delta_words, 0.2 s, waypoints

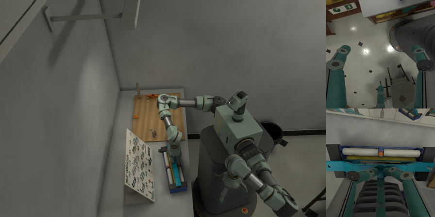R -16 1498 1004, -6 100 -4, 32 6 94, 11, tips 0 -14 145, 12 7 145, -11 7 144. L 273 1295 673, 0 100 0, -30 0 95, 142, tips 0 82 147, 71 -41 147, -71 -41 147. Base. Camera 1624, -4 71 71, 100 6 0

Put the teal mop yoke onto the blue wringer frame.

R down 3 tipaway 1 close 11t499505498i495496497m506497497 L right 0 B500500500
